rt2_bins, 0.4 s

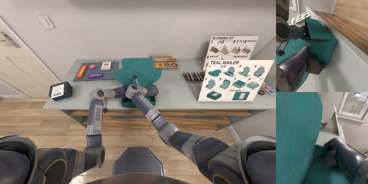R 572 -117 33, 49 -23 -84, 6 -96 29, 5, tips 14 35 124, 21 57 125, 4 55 126, -12 55 121, -28 54 109. L 541 114 25, 68 0 -73, 1 100 1, 3, tips 15 -40 123, 19 -58 124, 3 -58 124, -13 -58 121, -28 -57 109. Base. Head 0 52. Camera 107 0 607, 61 0 -79, 0 -100 0

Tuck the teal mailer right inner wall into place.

0 128 129 122 127 108 133 255 128 128 128 128 128 128 128 130 129 128 128 128 128 128 128 128 128 128 128 128 128 253 128 128 128 128 128 128 128 128 128 128 128 128 128 128 128 128 128 128 128 128
